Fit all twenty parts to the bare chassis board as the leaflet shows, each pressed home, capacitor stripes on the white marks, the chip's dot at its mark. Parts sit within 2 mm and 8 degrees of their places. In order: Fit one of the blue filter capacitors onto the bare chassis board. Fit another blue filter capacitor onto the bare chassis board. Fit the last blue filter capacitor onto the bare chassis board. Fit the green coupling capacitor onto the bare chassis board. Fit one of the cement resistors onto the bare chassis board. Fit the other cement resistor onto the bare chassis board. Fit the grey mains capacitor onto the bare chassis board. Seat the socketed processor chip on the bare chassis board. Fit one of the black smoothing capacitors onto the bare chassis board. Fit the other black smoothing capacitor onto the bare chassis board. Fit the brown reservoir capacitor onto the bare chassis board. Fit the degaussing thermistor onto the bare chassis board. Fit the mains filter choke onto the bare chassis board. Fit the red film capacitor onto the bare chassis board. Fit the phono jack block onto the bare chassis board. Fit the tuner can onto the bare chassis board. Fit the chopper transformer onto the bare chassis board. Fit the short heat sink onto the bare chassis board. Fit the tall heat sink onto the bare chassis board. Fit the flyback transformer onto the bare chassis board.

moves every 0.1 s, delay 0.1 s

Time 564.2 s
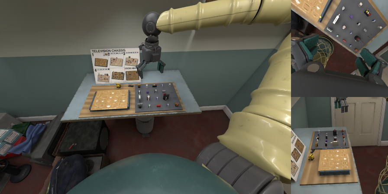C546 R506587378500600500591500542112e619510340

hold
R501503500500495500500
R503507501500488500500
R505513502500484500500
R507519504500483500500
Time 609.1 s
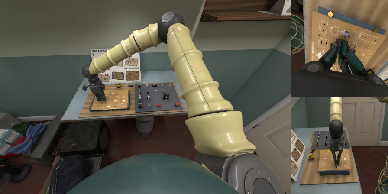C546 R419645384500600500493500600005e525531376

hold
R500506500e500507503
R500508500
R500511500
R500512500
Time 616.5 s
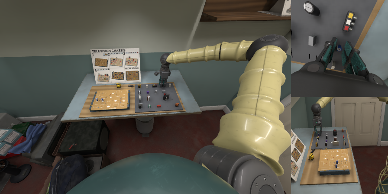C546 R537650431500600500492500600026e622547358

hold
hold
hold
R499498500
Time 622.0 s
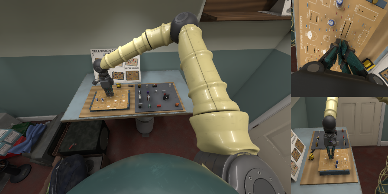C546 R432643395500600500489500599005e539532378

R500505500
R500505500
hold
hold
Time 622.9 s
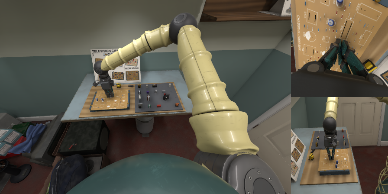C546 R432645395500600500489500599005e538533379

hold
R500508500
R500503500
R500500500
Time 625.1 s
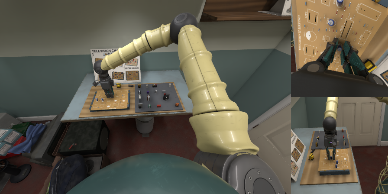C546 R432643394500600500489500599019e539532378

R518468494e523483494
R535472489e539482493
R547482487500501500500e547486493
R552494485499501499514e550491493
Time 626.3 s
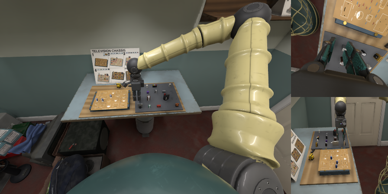C546 R490634377499600500492500600033e599525363

R547510486e547516482
R539515488500501499500e537517485
R523517493e520513493
R510515497e504509500
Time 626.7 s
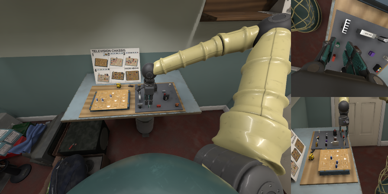C546 R505638372499600500493500600033e614531357

R502509499
hold
R500500500
hold
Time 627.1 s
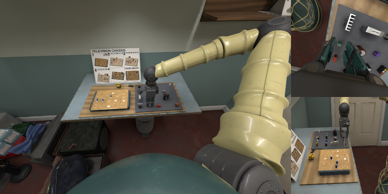C546 R507641371499600500493500600033e615533357

hold
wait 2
R499500499
hold
hold
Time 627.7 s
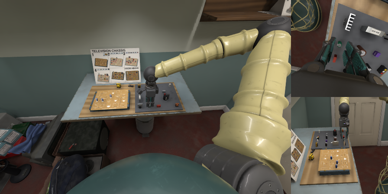C546 R507642371500600500493500600033e615533357

hold
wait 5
R499510500500500500496
R499520500
R499521500
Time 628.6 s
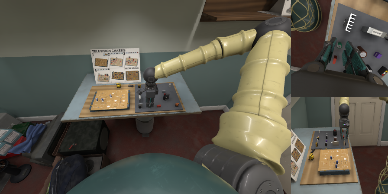C546 R506646371500600500493500600029e613534359

R499514500
R500507500
hold
hold
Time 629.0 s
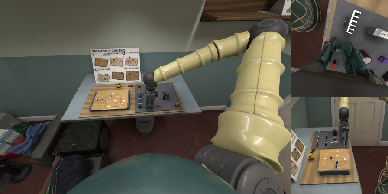C546 R506650372500600500493500600029e612535360

R500499499500500500471
hold
hold
hold
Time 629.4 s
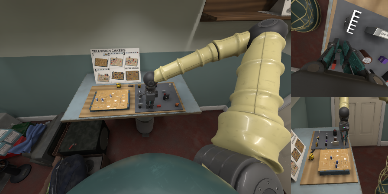C546 R507650371500600500493500600011e612535360

hold
R499499500
R499497500
R499494500e502502499
R499492500
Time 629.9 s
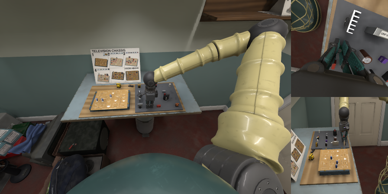C546 R506650371500600500493500600011e612535360

hold
R500498499
hold
hold
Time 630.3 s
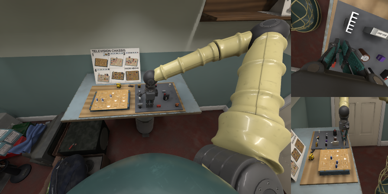C546 R506648371500600500493500600011e613535360

R499488500
R496477502
R487467505
R477466510e482482502
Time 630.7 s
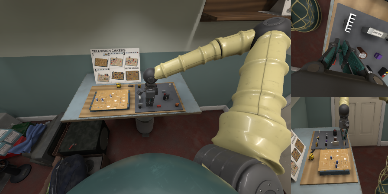C546 R506643372499600500493500600010e614533358

R466475516e467485511
R458488519e458487517
R454498521500501500500e451491520
R453503521e451496520
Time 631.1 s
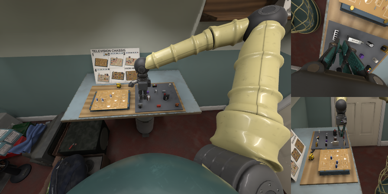C546 R490632379500600500493500600010e596525364

R453504521e452499518
R453504522e453501516
R453505522e454503514
R453505522e454505513
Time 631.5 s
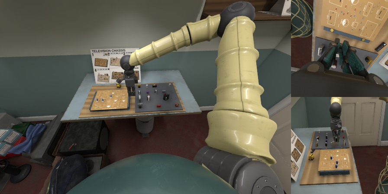C546 R473633388501600500493501600010e580524370

R454505522501501501500e455507512
R454504521e455508510
R454505521e455509508
R454505521e456512507
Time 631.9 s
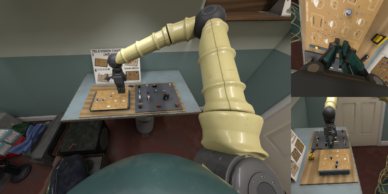C546 R450636398500600500494500600010e554528377

R459507520e460513506
R467510516500501500500e467513505
R480512510
R492513505
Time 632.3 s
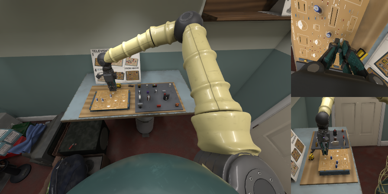C546 R434639406501600499495501600010e540534379

R499508501501500501500
hold
R501500500
hold
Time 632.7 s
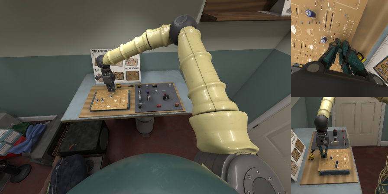C546 R433642407500600500495500600010e539534379

hold
hold
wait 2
R501500500
hold
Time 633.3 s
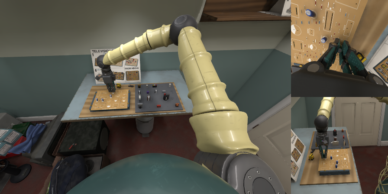C546 R433642407500600500495500600010e539535379

hold
hold
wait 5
R500502499
R501504499
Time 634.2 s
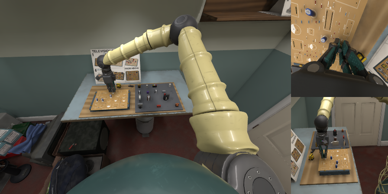C546 R434643407500600500495500600010e540535379

R500505499
R500505500
R500505500
R500505500
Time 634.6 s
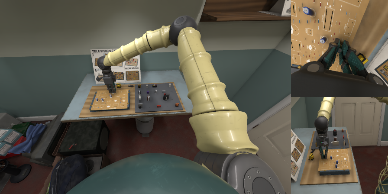C546 R434645407500600500495500600010e539535379

hold
hold
R500505500
R500508500
R500511500
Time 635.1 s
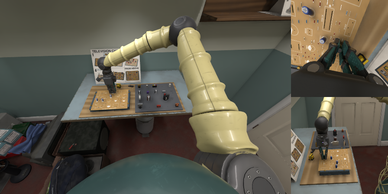C546 R434645407500600500495500600010e539536380

R500513500
Re500508502
hold
R500507500
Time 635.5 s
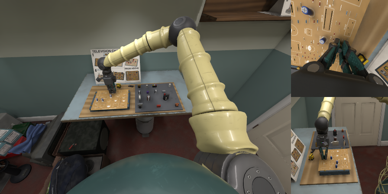C546 R433645407500600500495500600010e539536380

R500503500
R500500500
R500497500
hold
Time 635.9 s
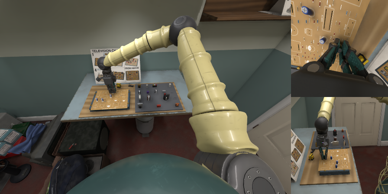C546 R434645407500600500495500600010e539535379

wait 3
R500498500
hold
hold
R500498500500500500513
hold
hold
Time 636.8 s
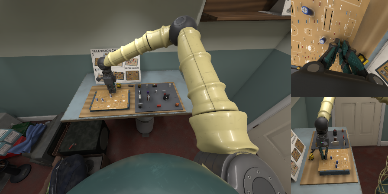C546 R434645407500600500495500600013e539535379

hold
hold
R500500499
hold
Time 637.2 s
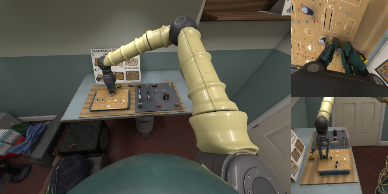C546 R434644407500600500495500600024e539535379

hold
hold
R500489500
R502477500e507490497
R513469504e519489497
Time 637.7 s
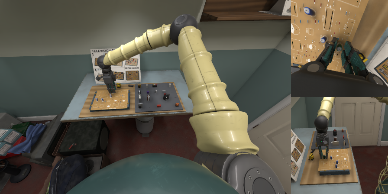C546 R434641407500600500495500600024e540534379

R528470508e531487496
R540481513e539491496
R546494515500499500504e541498497
R548502516e542503498
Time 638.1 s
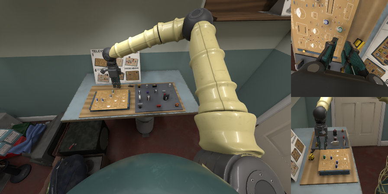C546 R447631411500600500495500600024e551529377

R548504516e541504497
R548506516e540505496
R548506516e539507495
R548506515500499499500e538507494
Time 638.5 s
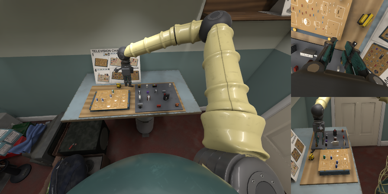C546 R468634418499600500494500600028e570531376

R548506515e537508493
R548505516e537507491
R547506515e535508491
R542507514e530509492
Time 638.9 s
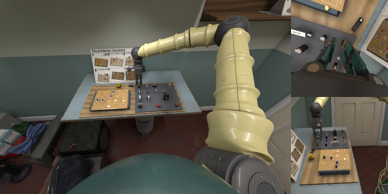C546 R492637425500600500493500600028e591535371

R535508512500499500500
R522511507
R510511503
R501507500
